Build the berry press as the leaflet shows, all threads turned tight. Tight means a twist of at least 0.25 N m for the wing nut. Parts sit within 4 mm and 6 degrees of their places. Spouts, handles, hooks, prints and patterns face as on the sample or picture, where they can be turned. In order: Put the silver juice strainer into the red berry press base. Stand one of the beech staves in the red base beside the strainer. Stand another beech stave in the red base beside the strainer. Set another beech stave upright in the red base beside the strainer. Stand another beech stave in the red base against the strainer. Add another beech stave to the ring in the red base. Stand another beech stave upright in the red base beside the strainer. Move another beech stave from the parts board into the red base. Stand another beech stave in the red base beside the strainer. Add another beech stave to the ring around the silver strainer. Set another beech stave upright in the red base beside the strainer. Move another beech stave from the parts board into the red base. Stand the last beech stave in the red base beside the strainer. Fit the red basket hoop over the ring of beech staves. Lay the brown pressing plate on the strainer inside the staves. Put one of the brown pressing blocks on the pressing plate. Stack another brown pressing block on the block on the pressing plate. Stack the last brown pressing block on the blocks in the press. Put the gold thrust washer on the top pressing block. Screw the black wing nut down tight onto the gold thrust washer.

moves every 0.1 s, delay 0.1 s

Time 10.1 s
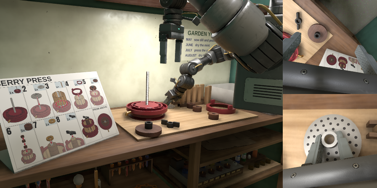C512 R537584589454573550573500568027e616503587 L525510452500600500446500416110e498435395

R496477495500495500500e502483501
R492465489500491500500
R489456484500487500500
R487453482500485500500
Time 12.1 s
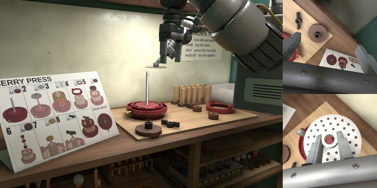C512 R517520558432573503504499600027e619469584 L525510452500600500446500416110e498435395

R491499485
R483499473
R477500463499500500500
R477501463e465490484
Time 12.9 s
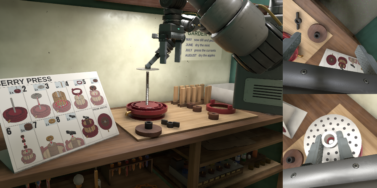C512 R505522539432573503504500600027e601465576 L525510451500600500446500416110e498435395

R500513500
R500519499
R500527499
R501538500
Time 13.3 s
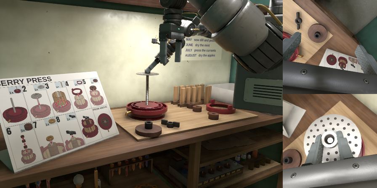C512 R505531539432573502504500600027e599472577 L525510451500600500446500416110e498435395

R501544501
R501547501e495530504
R500548500e495532503
R500547499e498534503
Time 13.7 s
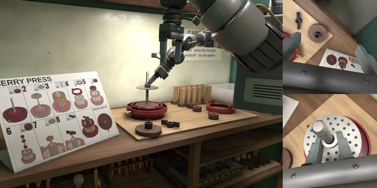C512 R505549539432573502504500600027e597481578 L525510452500600500446500416110e498435395

R501544500e500532502
R501536500e500527501
R501526500e500519500
R500516500
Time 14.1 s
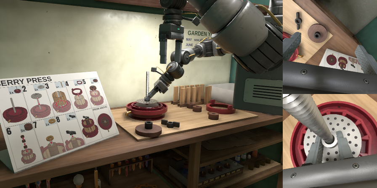C512 R505566539432573502504500600027e596495579 L525510452500600500446500416110e498435395

R500509499
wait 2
R501502500
hold
R500502500500500500512
hold
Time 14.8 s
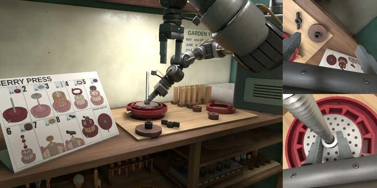C512 R505569539432573503504500600027e596498579 L525510451500600500446500416110e498435395

hold
hold
R501500500
R506496500
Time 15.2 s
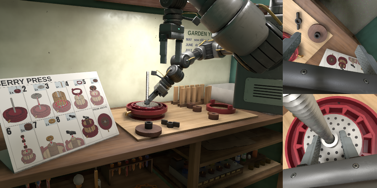C512 R505570539431573503504500600039e596498579 L525510451500600500446500416110e498435395

R512489501
R520478503500499499500
R528471507500497497500
R533475518501494493500
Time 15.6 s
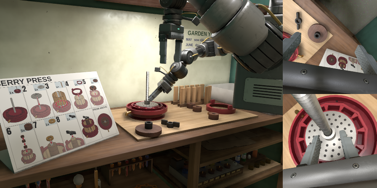C512 R512563540432574502503500600039e600495581 L525510452500600500446500416110e498435395

R536483530502492489493
R538488537503491486500e536477509
R538490538503490486500e533479506
R538490537502489486500e530483504
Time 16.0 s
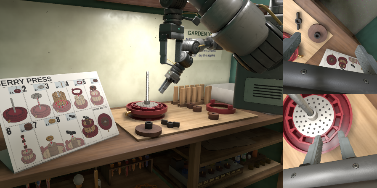C512 R527556553445583497490497599032e615485586 L525510452500600500446500416110e498435395

R538491537502490486500e527485503
R539492538503490486500e522486501
R540493539503489486500e519487500
R539494538503489485500e512488499
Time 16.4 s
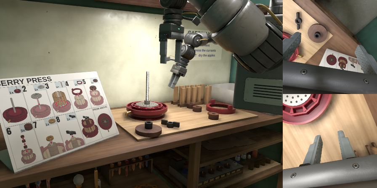C512 R543552569463593494474496597032e627478587 L525510451500600500446500416110e498435395

R538495538503489485500e506488498
R536499535503489486500e500489497
R531503531504490487500e497489497
R522507522503492489500e490488496
